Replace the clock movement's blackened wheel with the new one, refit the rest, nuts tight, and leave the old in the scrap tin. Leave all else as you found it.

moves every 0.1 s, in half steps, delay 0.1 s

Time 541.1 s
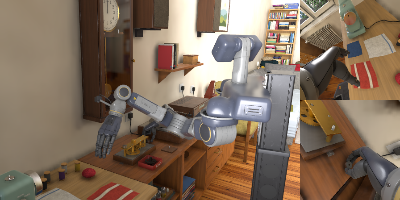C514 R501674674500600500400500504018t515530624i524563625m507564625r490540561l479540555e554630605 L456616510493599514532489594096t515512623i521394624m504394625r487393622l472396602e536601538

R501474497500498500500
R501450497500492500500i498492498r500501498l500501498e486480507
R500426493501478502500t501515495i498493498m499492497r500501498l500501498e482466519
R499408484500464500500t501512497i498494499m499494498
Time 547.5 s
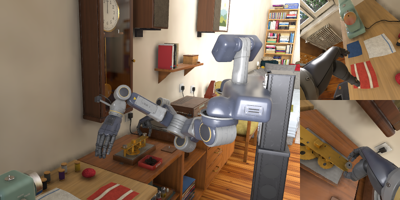C514 R494653647501600501406500535044t515517624i524576625m506576625r490541564l478539559e549638578 L456616509493599514532489594096t515512623i521394624m504394625r487393622l472396602e536601538

R503498501498400501500
R502496499500400500500r500499501
R502496499500400500500
R503498498500408500500
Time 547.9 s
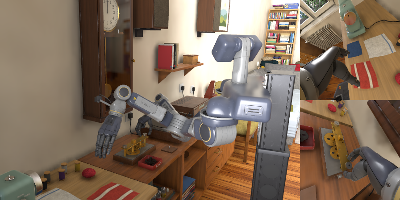C514 R494653647500600500409501460044t515517624i524576625m506576625r490540566l478539559e547629595 L456616510493599514532489594096t515512623i521394624m504394625r487393622l472396602e536601538

R503498498500444500500
hold
hold
R502498496501500502500
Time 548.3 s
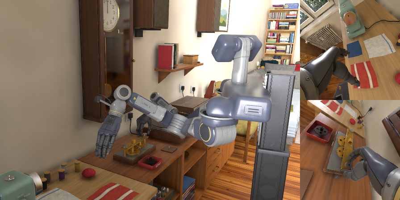C514 R494652647500600500428500431044t515517624i524576625m506576625r490540566l478539559e546622605 L456616510493599514532489594096t515512623i521394624m504394625r487393622l472396602e536601538

hold
hold
R488498486
R479498476
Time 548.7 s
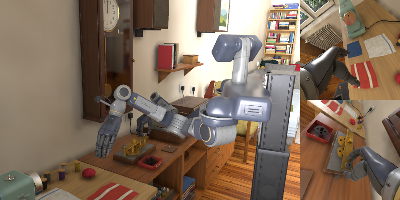C514 R493653646500600500428500431044t515517624i524576625m506576625r490540566l478539559e546622604 L456616510493599514532489594096t515512623i521394624m504394625r487393622l472396602e536601538

R488498472500500500500
R503498472
R499498469t501506499
R490498471
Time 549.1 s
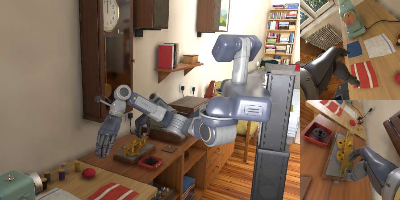C514 R492653642500600501428500431050t514511625i524576625m506576625r490540566l478539559e545624602 L456616510493599514532489594096t515512623i521394624m504394625r487393622l472396602e536601538

R480498477t501510499
R475498488t498512499e487486494
R474498501t496510499
R476498511t493509499
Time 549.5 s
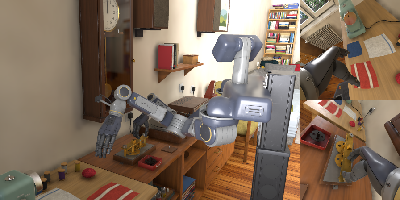C514 R488653638500600500428500431043t521518624i524576625m506576625r490540566l478539559e544624599 L456616509493599514531489594096t515512623i521394624m504394625r487393622l472396602e536601538

R486500522t491503500
R495500525t493499501
R508498523t495496501
R518498519t498493501
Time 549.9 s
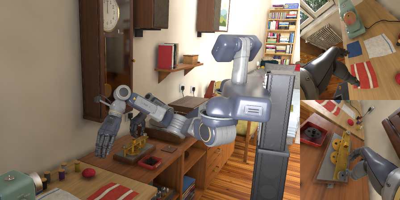C514 R486653643500600500428500431035t512526623i524576625m506576625r490540566l478539559e543619603 L456616510493599514531489594096t515512623i521394624m504394625r487393622l472396602e536601538

R524498511t500492501
R527500501t502491501
R527500489t505491501
R524498479t508493501
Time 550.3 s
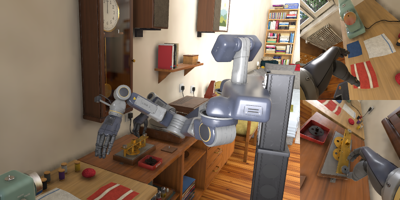C514 R490653645500600501428500431042t507518624i524576625m506576625r490540566l478539559e544620604 L456616510493599514532489594096t515512623i521394624m504394625r487393622l472396602e536601538

R514498471t510497501
R503498469t510502500
R490500471t508506500
R480500477t505508500
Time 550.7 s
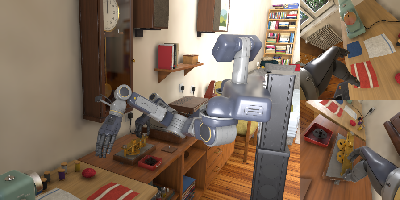C514 R492653641500600500428500431052t517509625i524576625m506576625r490540566l478539559e545624600 L456616510493599514532489594096t515512623i521394624m504394625r487393622l472396602e536601538

R476498489t501508500
R474498498t497509500
R477498508t494508499
R483498518
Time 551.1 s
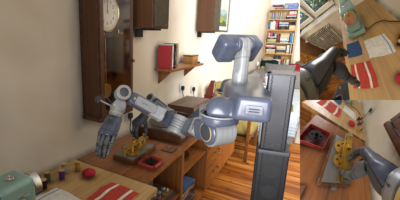C514 R487653639500600500428500431042t525518624i524576625m506576625r490540566l478539559e543623599 L456616509493599514531489594096t515512623i521394624m504394625r487393622l472396602e536601538

R495498525t489501500
R506500527t489496500
R518500524t490492501
R527500516t494489501
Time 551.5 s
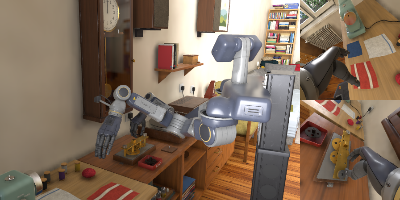C514 R486652644500600500428500431033t514528623i524576625m506576625r490540566l478539559e543619603 L456616509493599514531489594096t515512623i521394624m504394625r487393622l472396602e536601538

R530500502t499487502
R529500490t502488501
R523500480t506491501
R514500474t509496501
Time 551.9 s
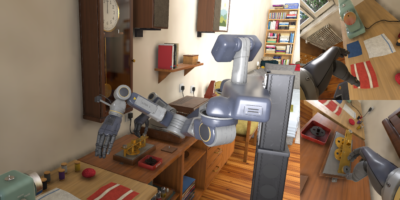C514 R491653645499600501428500431047t506514624i524576625m506576625r490540566l478539559e545622603 L456616510493599514532489594096t515512623i521394624m504394625r487393622l472396602e536601538

R502498470t510501501
R493500471t509505501
R483500478t507509500
R477498487t503512500
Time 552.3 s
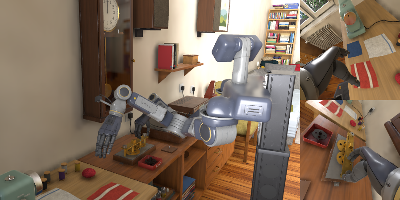C514 R491653640500600500428500431054t517506625i524576625m506576625r490540566l478539559e545625600 L456616510493599514532489594096t515512623i521394624m504394625r487393622l472396602e536601538

R473498496t499514499
R474498508t495513499
R483498518t492509499
R493500526t490503500
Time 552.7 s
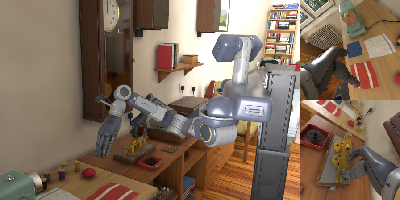C514 R486653640500600500428500431038t524523624i524576625m506576625r490540566l478539559e543622600 L456616509493599514531489594096t515512623i521394624m504394625r487393622l472396602e536601538

R506500527t490498500
R517500522t491494501
R526500514t493490501
R529500504t497487502
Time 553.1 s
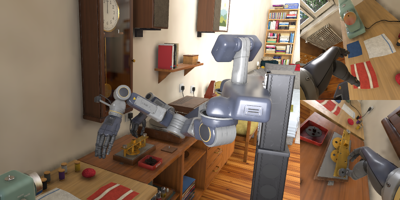C514 R487653644500600500428500431032t511529622i524576625m506576625r490540566l478539559e544619604 L456616509493599514531489594096t515512623i521394624m504394625r487393622l472396602e536601538

R531500492t501485502
R528500484t506487502
R518500483t510492501
Rt511498501
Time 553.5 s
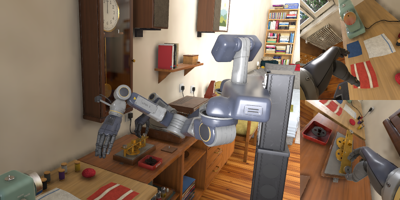C514 R492653644500600500428500431050t511511624i524576625m506576625r490540566l478539559e546624602 L456616510493599514532489594096t515512623i521394624m504394625r487393622l472396602e536601539

Rt507502500
Rt503505500
Rt500506500
Rt500507499
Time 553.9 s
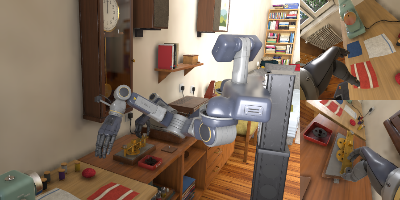C514 R492653643500600500428500431049t516511625i524576625m506576625r490540566l478539559e546624602 L456616510493599514532489594096t515512623i521394624m504394625r487393622l472396602e536601538

R501498490t499508499
R498498479e493502486
R492498474t499509499
R483498475t499510499
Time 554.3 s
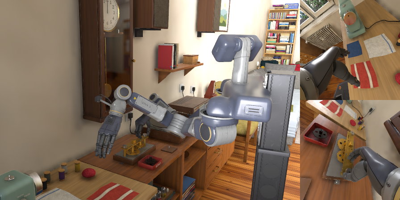C514 R492653641500600500428500431049t516512624i524576625m506576625r490540566l478539559e545624601 L456616510493599514532489594096t515512623i521394624m504394625r487393622l472396602e536601538

R476498482t498511499
R474498493t496510499
R476498507t493507500
R481498518
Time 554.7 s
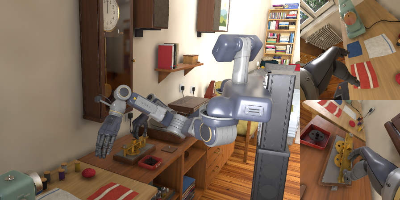C514 R487653638500600500428500431038t519523623i524576625m506576625r490540566l478539559e544623599 L456616509493599514531489594096t515512623i521394624m504394625r487393622l472396602e536601538

R491498523t493498500
R503498522t498495500
R512498521t499492501
R520498516t501491501
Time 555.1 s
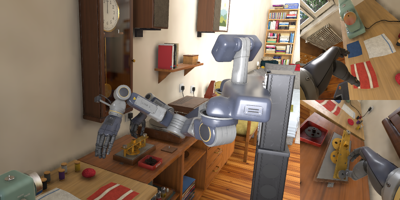C514 R486653643500600500428500431036t512525623i524576625m506576625r490540566l478539559e543619603 L456616509493599514531489594096t515512623i521394624m504394625r487393622l472396602e536601538

R527500504t503490501
R530500494t505490501
R531500496t508492501
R532498508t510496501
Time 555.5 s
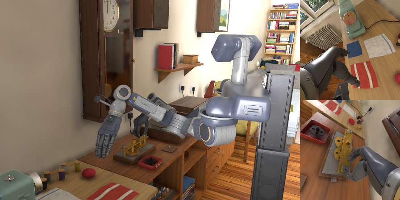C514 R491653645500600501428500431047t510514624i524576625m506576625r490540566l478539559e544621604 L456616510493599514532489594096t515512623i521394624m504394625r487393622l472396602e536601538

R523498513t506500500
R510498508t500503500
Rt498504500
Rt498504500
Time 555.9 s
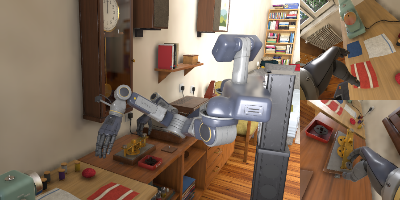C514 R494653647500600500428500431046t516515624i524576625m506576625r490540566l478539559e546622605 L456616510493599514532489594096t515512623i521394624m504394625r487393622l472396602e536601538

hold
Rt499501500
R499498496
R490498485
R481498474
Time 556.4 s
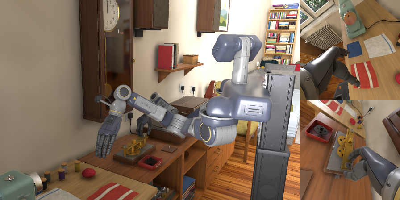C514 R494653647500600500428500431044t515517624i524576625m506576625r490540566l478539559e546622605 L456616510493599514532489594096t515512623i521394624m504394625r487393622l472396602e536601538

R489498473
R502498474
R500498471t502506499
R493498471t503509499
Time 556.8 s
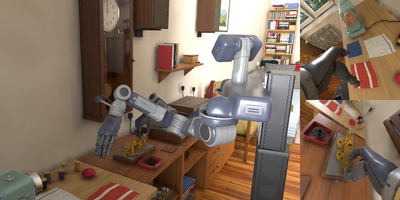C514 R492653643500600501428500431050t513511625i524576625m506576625r490540566l478539559e545624601 L456616510493599514532489594096t515512623i521394624m504394625r487393622l472396602e536601538

R484498477t502511499
R479498483t500513499
R475498495t496513499
R476498507
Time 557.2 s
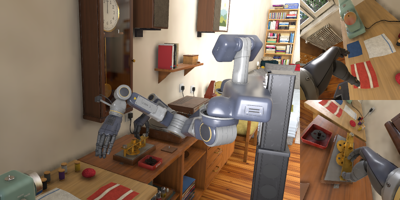C514 R490653638500600500428500431046t520515624i524576625m506576625r490540566l478539559e544624599 L456616509493599514532489594096t515512623i521394624m504394625r487393622l472396602e536601538

R482498517t493504500
R492500520t494500500
R503498522t497496501
R511498519t498493501
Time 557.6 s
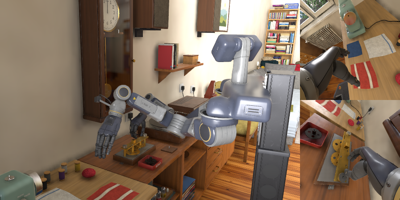C514 R485653641500600500428500431035t515526623i524576625m506576625r490540566l478539559e543620602 L456616509493599514531489594096t515512623i521394624m504394625r487393622l472396602e536601538

R517498515t501491501
R524500508t502489501
R529500500t504488501
R529500490t506489501
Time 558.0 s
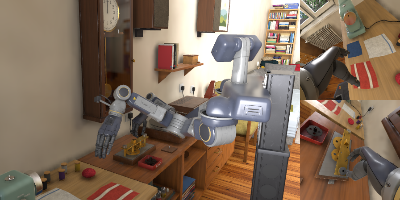C514 R487653645499600501428500431038t510523623i524576625m506576625r490540566l478539559e544620604 L456616509493599514531489594096t515512623i521394624m504394625r487393622l472396602e536601538

R524500479t509493501
R517498472t509498501
R504498471t505501501
R494500473t502504500e491504479
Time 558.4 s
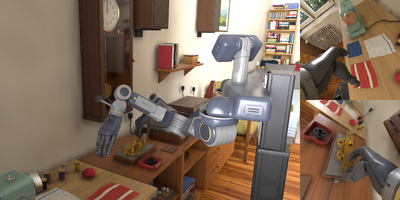C514 R493653642500600500428500431050t516511624i524576625m506576625r490540566l478539559e546624601 L456616510493599514532489594096t515512623i521394624m504394625r487393622l472396602e536601538

R483500478t498505500
R477498487t496506499
R476498497t495506499
R473498506t494507499
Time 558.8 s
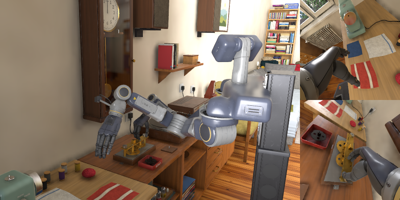C514 R489654638500600500428500431048t520513625i524576625m506576625r490540566l478539559e544624598 L456616509493599514532489594096t515512623i521394624m504394625r487393622l472396602e536601538

R476496518t491506499
R484498527t488503499
R500500529t491498500
R512498526t496497500
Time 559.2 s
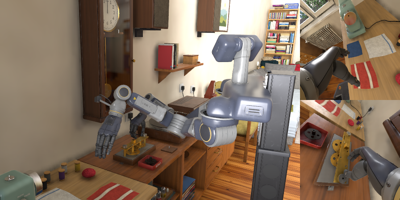C514 R484654642500600500428500431039t513522623i524576625m506576625r490540566l478539559e543619603 L456616509493599514531489594096t515512623i521394624m504394625r487393622l472396602e536601538

R522498519t499496501
R526498509t503497501
R528498498t505497501
R528498491t506498501
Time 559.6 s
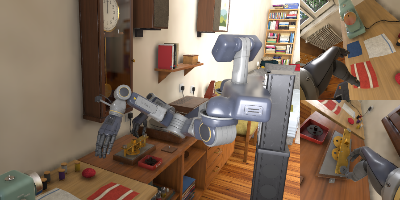C514 R488653646500600500428500431042t510518624i524576625m506576625r490540566l478539559e544619605 L456616510493599514532489594096t515512623i521394624m504394625r487393622l472396602e536601538

R528498498t507499500
R524498511t507501500
R515498512t502501500
Rt499501500
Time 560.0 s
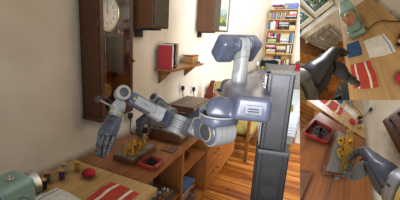C514 R494654647500600500428500431045t516516624i524576625m506576625r490540566l478539559e546622604 L456616509493599514532489594096t515512623i521394624m504394625r487393622l472396602e536601538

hold
R501496497t498504500i500496500m500497500
Rt499505500m500496500
Ri500496500
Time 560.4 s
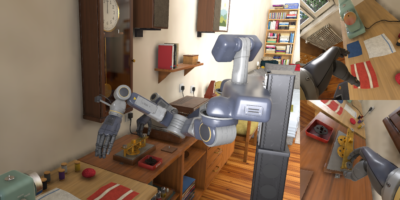C514 R494654647500600500428500431043t515517624i524576625m506575625r490540566l478539559e546622605 L456616510493599514532489594096t515512623i521394624m504394625r487393622l472396602e536601538

Rt500505500i500496500m500496500
Rt500504500i500496500m500496500
Rt500504500i500496500m500496500
Rt500504500i500496500m500496500
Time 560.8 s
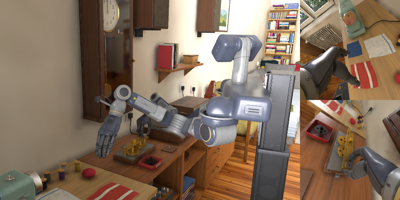C514 R494653647500600500428500431030t515524624i524570625m506569625r490540566l478539559e546622605 L456616510493599514532489594096t515512623i521394624m504394625r487393622l472396602e536601538

Rt500505500i500496500m500496500
Rt500505500i500496500m500496500
Rt500505500i500496500m500496500
Rt500500499i500496500m500496500
